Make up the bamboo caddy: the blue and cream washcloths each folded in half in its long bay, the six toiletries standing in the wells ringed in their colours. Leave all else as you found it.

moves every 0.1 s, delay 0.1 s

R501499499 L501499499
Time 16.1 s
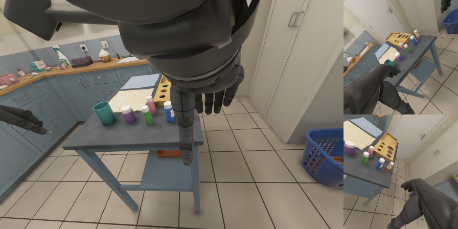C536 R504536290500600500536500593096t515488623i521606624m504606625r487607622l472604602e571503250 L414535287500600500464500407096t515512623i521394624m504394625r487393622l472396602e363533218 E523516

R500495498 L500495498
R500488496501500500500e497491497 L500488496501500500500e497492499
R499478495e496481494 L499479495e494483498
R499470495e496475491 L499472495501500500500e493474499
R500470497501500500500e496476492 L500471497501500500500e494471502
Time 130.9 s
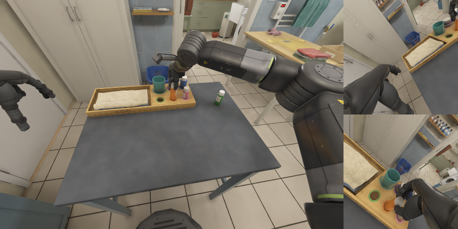C548 R503583372500600500473500596018t515530624i524563625m506563626r490543556l478542551e579540310 L410561309500600500516500401096t515512623i523395624m506394626r490460566l479461560e366553237 E491537

R501504499
R501505499
R501505499
R501505499
R501504499
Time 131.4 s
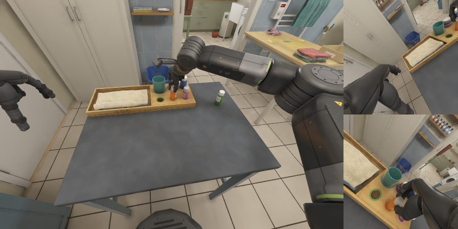C548 R503587372500600500473500596018t515530624i524563625m506563626r490543556l478542551e580542310 L410561309500600500516500401096t515512623i523395624m506394626r490460566l479461560e366553237 E491537

R501505499
R501505499
R501504499
R501503499
hold
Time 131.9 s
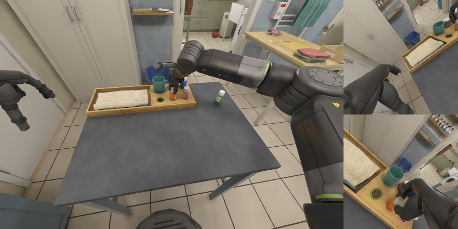C548 R503589372500600500473500596018t515529624i524563625m506563626r490543556l478542551e580543310 L410561309500600500516500401096t515512623i523395624m506394626r490460566l479461560e366553237 E491537

R501499500500500500500
hold
hold
hold
hold
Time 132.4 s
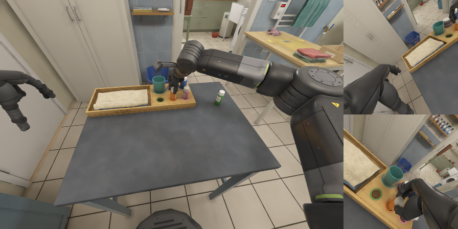C548 R503589372500600500473500596018t515529624i524563625m506563625r490543556l478542551e580543310 L410561309500600500516500401096t515512623i523395624m506394626r490460566l479461560e366553237 E491537

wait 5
Rt501513497i499494499m500490496
Rt500504499i500498500m500497499
Rt500499500i500501500m500501500
Rt500499500m500502500
Rt500499500i500502500m500502500
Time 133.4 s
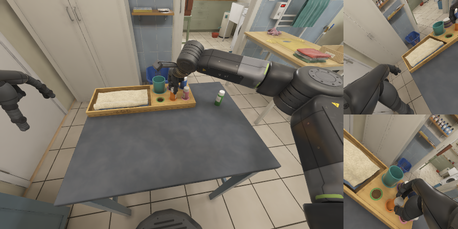C548 R503589372500600500473500596021t515528624i525564626m506563626r490543556l478542551e580543310 L410561309500600500516500401096t515512623i523395624m506394626r490460566l479461560e366553237 E491537

Rt500498500i500503500m500503500
Rt500494500i500506500m500507500r500499501l500499501
Rt500492500i499508500m500509500r500499502
Rt500494500m500506500r500498506l500499504
Rt500498500r500499504
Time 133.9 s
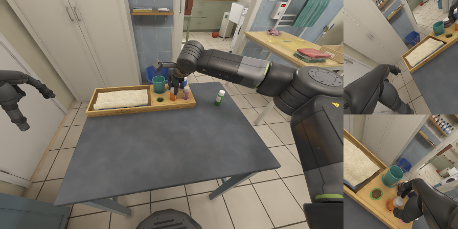C548 R503589372500600500473500596036t515521624i524572626m506572626r490542557l478541552e580543310 L410561309500600500516500401096t515512623i523395624m506394626r490460566l479461560e366553237 E491537

Rl501499506
Rr500500502
R501498499l501499504
R501493499500501500500r500500502l500500502
R502487499500502500500r500500502l500500501
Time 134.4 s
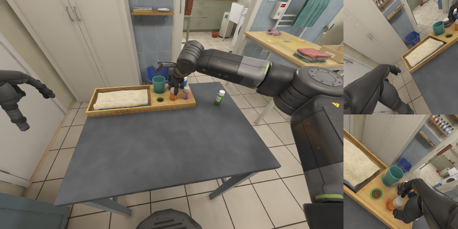C548 R503589372500600500473500596038t515520624i524573626m506573626r490541563l479539559e580543310 L410561309500600500516500401096t515512623i523395624m506394626r490460566l479461560e366553237 E491537

R505479499501503500500r500500502
R511474499501505500500t500498500i500502500m500502500r500500502
R522475499502506500500
R533481499502507500500
R545490499502508500500
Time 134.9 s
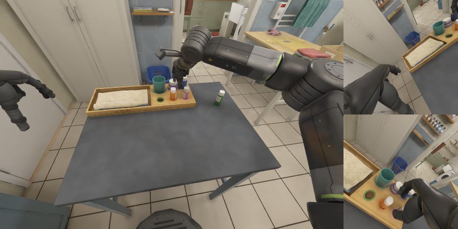C548 R509579372500600502481498598042t515519624i524575626m506575626r490541565l479539559e582539309 L410561309500600500516500401096t515512623i523395624m506394626r490460566l479461560e366553237 E491537

R551496499501508501500
R554500499501508500500
R554501499502508500500
R554502499502508500500
R554504499502508500500
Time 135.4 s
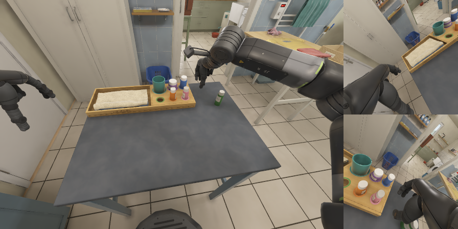C548 R534577372500600506495494600042t515518624i524575626m506575626r490541565l479539559e599539300 L410561309500600500516500401096t515512623i523395624m506394626r490460566l479461560e366553237 E491537

R552505499501508500500
R550506499501507500500
R541507499501506500500
R532509499501505500500
R519508499
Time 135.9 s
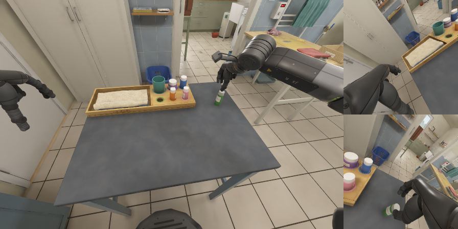C548 R558581373500600508508492599042t515518624i524575626m506575626r490541565l479539559e613543290 L410561309500600500516500401096t515512623i523395624m506394626r490460566l479461560e365553237 E491537

R510506499
R503503499
hold
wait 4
R499498500
hold
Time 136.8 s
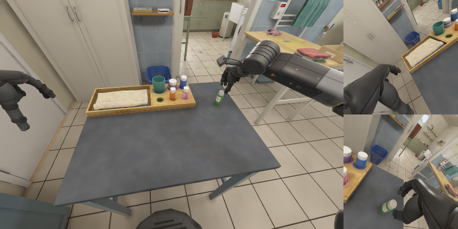C548 R563584373500600508509492599042t515518624i524575626m506575626r490541565l479539559e615545287 L410561309500600500516500401096t515512623i523395624m506394626r490460566l479461560e366553237 E491537

hold
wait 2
R499502498e500498500
R497506496e500499500
R497511496e500502500
R498515497
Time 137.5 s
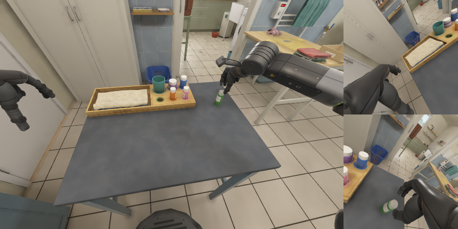C548 R562585372500600508509492599042t515518624i524575626m506575626r490541565l479539559e615544287 L410561309500600500516500401096t515512623i523395624m506394626r490460566l479461560e366553237 E491537

R499515498
R500512498
R500506499
hold
R500499499
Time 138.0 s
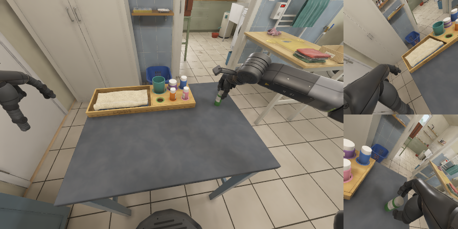C547 R561592372500600508509492599042t515518624i524575626m506575626r490541565l479539559e615547287 L410561309500600500516500401096t515512623i523395624m506394626r490460566l479461560e365553237 E491537

Rt500504500i500496500m500496500
Rt500506500i500494500m500494500
Ri500494500m500494500
Rt500505500i500494500m500494500
Rt500504500i500494500m500494500
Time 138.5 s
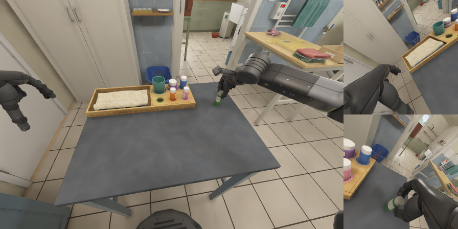C547 R561592372500600508509492599030t515524624i524569626m506569626r490541565l479539559e615547287 L410561309500600500516500401096t515512623i523395624m506394626r490460566l479461560e366553237 E491537

Rt500504500i500494500m500494500
Rt500505500i500494500m500494500
Rt500502500i500493500m500494500
Rt500504499i500497499m500498499
Rt501512497i499495498m500496497r500500498l500500498
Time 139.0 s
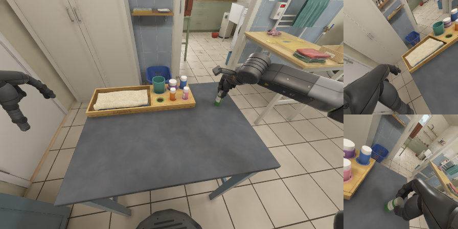C547 R561592372500600508509492599020t515526625i524561626m507561626r490541565l479539559e615547287 L410561309500600500516500401096t515512623i523395624m506394626r490460566l479461560e366553237 E491537

Rt502519494i499494497m499494496r500500497
Rt502519494i498492497m499492496l501500497
Ri498490497m499490496r500500497
Rr500500497l501501498
Rm500490496l501501498
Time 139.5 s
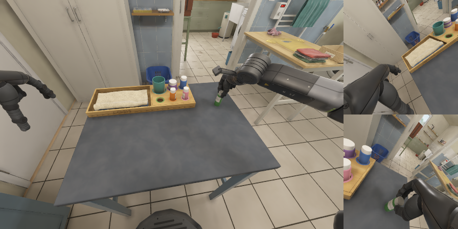C547 R561592372500600508509492599018t515529624i524562626m506562626r490541562l479539556e615547287 L410561309500600500516500401096t515512623i523395624m506394626r490460566l479461560e365553237 E491537

Rr500500497l500500498
Rl500500498
hold
Rr500501498l500501498
R500498499
R499494499
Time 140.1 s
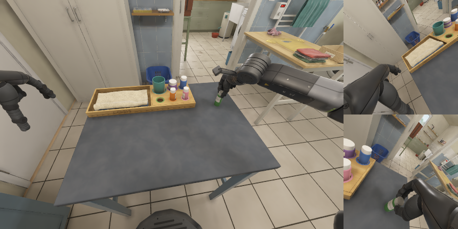C547 R561592372500600508509492599018t515529624i524562626m506562626r490541558l479541552e615547287 L410561309500600500516500401096t515512623i523395624m506394626r490460566l479461560e366553237 E491537

R498488499501499500500r499501499l500501499
R492480499501497500500
R485473498500496499500
R474467498500495500500
R466465498500494500500
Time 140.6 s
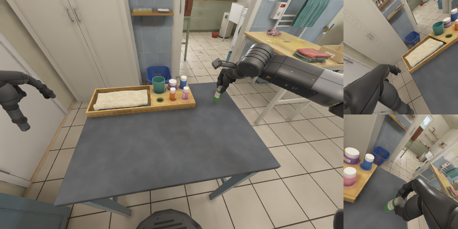C547 R557583372501600509505491600018t515529624i524562626m506562626r490542556l478542551e614545288 L410561309500600500516500401096t515512623i523395624m506394626r490460566l479461560e365553237 E491537

R461464498500493500500
R459465498500493500500
R458468498500493500500e475482517
R457471498500493500500e474483516
R455479497500493500500e472485516
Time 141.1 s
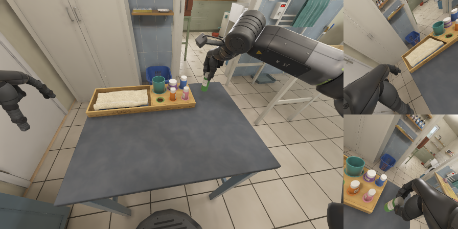C548 R536566371499600508493492599018t515529624i524562626m506562626r490542556l478542551e604537296 L410561309500600500516500401096t515512623i523395624m506394626r490460566l479461560e366553237 E491537

R453486497501493500500
R451493497501493500500
R449496498500494500500
R448499497500493500500
R448500497501493500500
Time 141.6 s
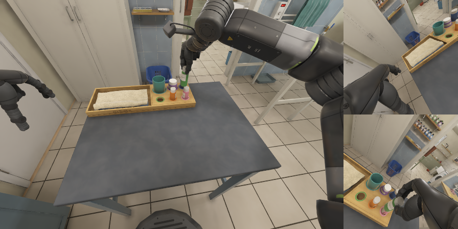C548 R511561370499600508481492598018t515529624i524562626m506562626r490542556l478542551e588531304 L410561309500600500516500401096t515512623i523395624m506394626r490460566l479461560e366553237 E491537

R453505498501493501500
R460512498500494501500
R470523498500494500500
R478531498501494500500
R487534499501495501500
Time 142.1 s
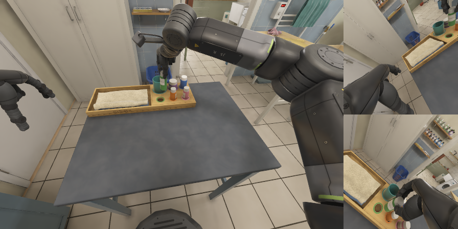C548 R490568369498600508470492595018t515529624i524562626m506562626r490542556l478542551e572532310 L410561309500600500516500401096t515512623i523395624m506394626r490460566l479461560e366553237 E491537

R493530499500496501500
R498520499
R499511499
R501504499
R501501499
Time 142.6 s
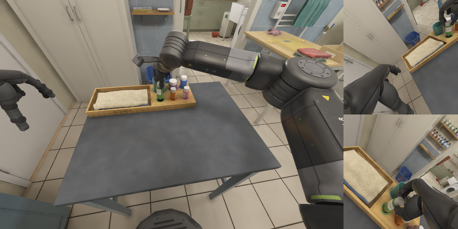C548 R487580369497600508465491593018t515529624i524562626m506562626r490542556l478542551e571539312 L410561309500600500516500401096t515512623i523395624m506394626r490460566l479461560e366553237 E491537

hold
hold
hold
hold
R502498499
Rt501517495r500501499
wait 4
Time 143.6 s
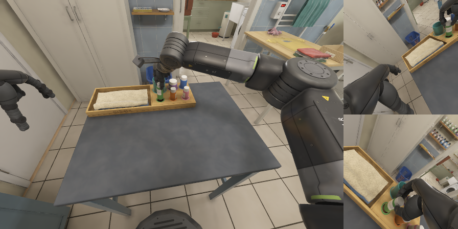C548 R487580369497600508465491593018t514529624i524562626m506562626r490543556l478542551e571539312 L410561309500600500516500401096t515512623i523395624m506394626r490460566l479461560e366553237 E491537

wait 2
R501501499
R501504499
R501505499
R501505499
R501505499
R501505499
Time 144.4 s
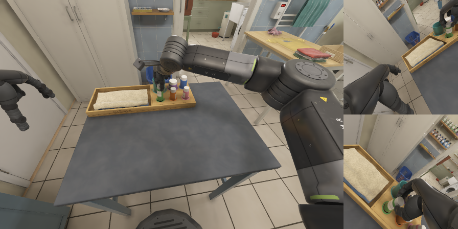C548 R487583369497600508465491593018t514529624i524562626m506562626r490543556l478542551e571540312 L410561309500600500516500401096t515512623i523395624m506394626r490460566l479461560e366553237 E491537

R501504499
R501505499
R501505499
R502505499
R502505499
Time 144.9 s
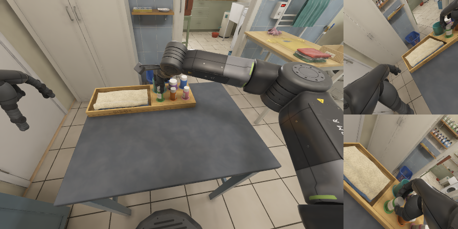C548 R487586369497600508465491593018t514529624i524562626m506562626r490543556l478542551e571542312 L410561309500600500516500401096t515512623i523395624m506394626r490460566l479461560e366553237 E491537

R501505499
R501505499
R501504499
R501504499
R501503499
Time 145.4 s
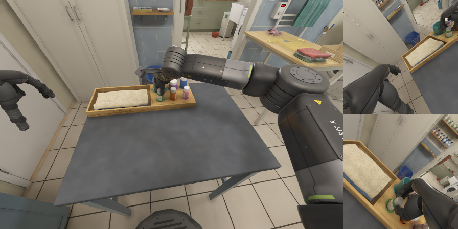C548 R487589369497600509465491593018t514529624i524562626m506562626r490543556l478542551e572543312 L410561309500600500516500401096t515512623i523395624m506394626r490460566l479461560e366553237 E491537

hold
R501499499
hold
hold
hold
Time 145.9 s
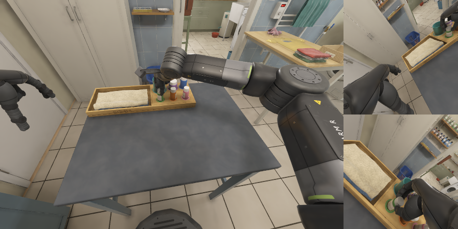C548 R487589369497600508465491593018t514529624i524562626m506562626r490543556l478542551e571544312 L410561309500600500516500401096t515512623i523395624m506394626r490460566l479461560e366553237 E491537

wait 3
Rm500491496
Rt501508498i499495498m500496498
Rt500499500i500501500m499500500
Rm500501500
Rt500499500i500502500m500502500
Rt500498500i500502500m500503500
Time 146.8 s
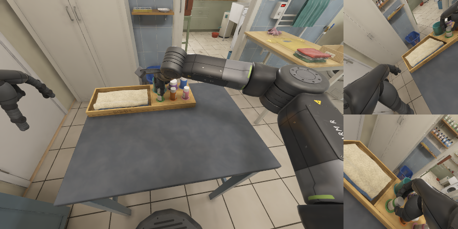C548 R487589369497600508465491593021t514527624i524563626m506563626r490543556l478542551e571544312 L410561309500600500516500401096t515512623i523395624m506394626r490460566l479461560e366553237 E491537

Rt500497500i500503500m500504500
Rt501492500i500508500m500508500r500499502l500500502
Rt501494500r500498506l500499503
Rt501498500r500499505l501497504
Rl501498505
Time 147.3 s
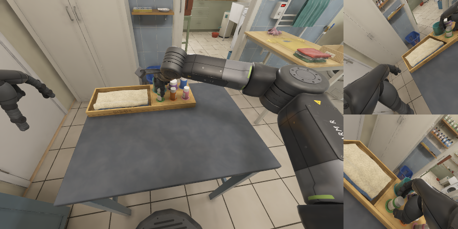C548 R487589369497600508465491593037t515520624i524572626m506572626r490541560l478541554e571544312 L410561309500600500516500401096t515512623i523395624m506394626r490460566l479461560e366553237 E491537

R501495500r500500502l500500503
R501490500500501500500r500500502l500500503
R503481497500502500500r500500502
R506473493499503500500r500500502
R512467486498503500500t500494500i500506499m500506499r500500502l501500501
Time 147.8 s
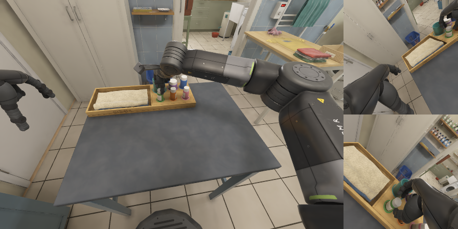C548 R488584368498600508467491594036t515521624i524573626m506573626r490541563l478539558e571542312 L410561309500600500516500401096t515512623i523395624m506394626r490460566l479461560e366553237 E491537

R518466480498504499500t500488500i500511499m500511499
R525469474498504499500t500484500i500515500m500515500r500499501
R529474469498504499500t500483500i500517500m500517500r500499501
R534479466497504500500t500482500i500515500m500517500
R537483466497504500500t500483499i499514500m500517500
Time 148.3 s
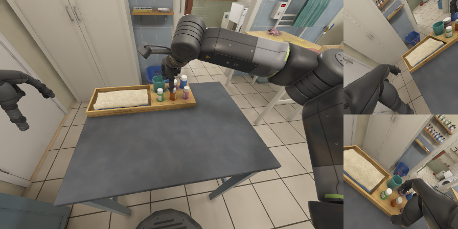C548 R499569356499600505474495596075t515502624i524592625m506592625r490540566l479539559e580534308 L410561309500600500516500401096t515512623i523395624m506394626r490460566l479461560e366553237 E491537

R538486466497505499500
R539488466498505499500t500495499i500505499
R536489468498504499500i500503499
R533490471497503499500
R525493478497503499500
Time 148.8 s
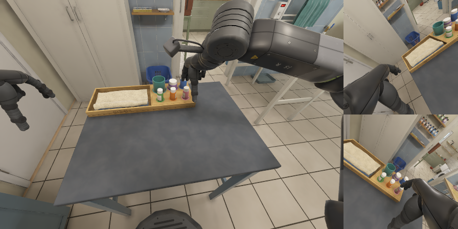C548 R517563340499600502481498598096t515488623i524605624m506606625r490540566l479539559e597531299 L410561309500600500516500401096t515512623i523395624m506394626r490460566l479461560e366553237 E491537

R517495485
R509497491
hold
hold
hold
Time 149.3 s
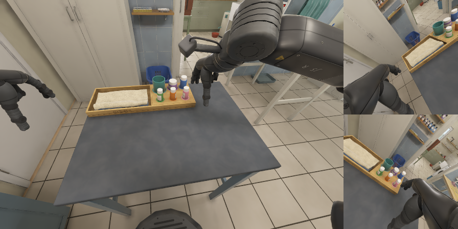C548 R523562334500600500483500599096t515488623i523606624m506606625r490540566l479539559e604531295 L410561309500600500516500401096t515512623i523395624m506394626r490460566l479461560e366553237 E491537

hold
hold
hold
hold
hold
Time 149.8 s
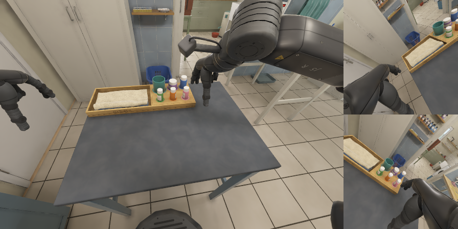C548 R523562334500600500483500599096t515488623i523606624m506606625r490540566l479539559e604531295 L410561309500600500516500401096t515512623i523395624m506394626r490460566l479461560e366553237 E491537

hold
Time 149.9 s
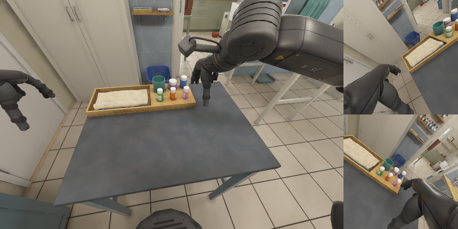C548 R523562334500600500483500599096t515488623i523606624m506606625r490540566l479539559e604531295 L410561309500600500516500401096t515512623i523395624m506394626r490460566l479461560e366553237 E491537

hold
hold
hold
hold
hold
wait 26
done
